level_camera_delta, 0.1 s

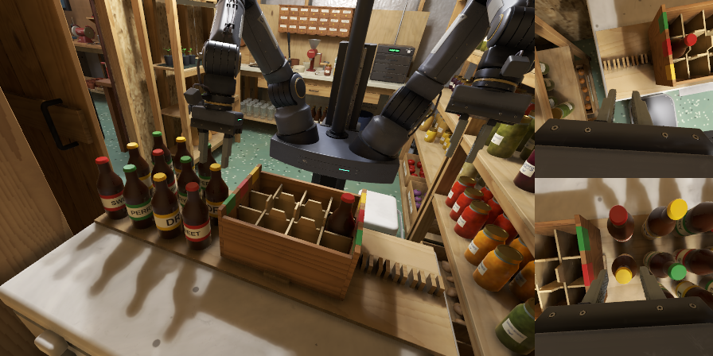R -114 296 540, -9 97 -24, -93 0 36, 49. L 391 205 445, -21 94 -27, -80 0 60, 23. Base. Camera 500, 3 53 85, 100 -5 0

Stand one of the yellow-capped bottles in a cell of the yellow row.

R499528498500500500500 L500500500 B500500500
